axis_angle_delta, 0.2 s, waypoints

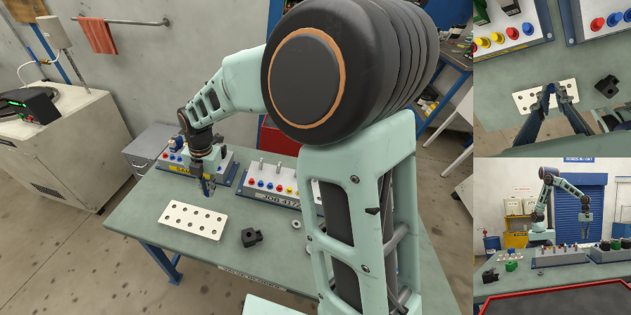R 343 364 116, 0 0 -100, 0 -100 0, 14. Base. Head 17 44. Camera -1 159 640, 69 21 -69, 29 -96 0

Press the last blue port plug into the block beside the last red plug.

position: 1.4 -5.2 0.7; rotation: -0.99 0.11 -0.04 0.5; gripper: 0.7
base: 0.0 0.0 0.0
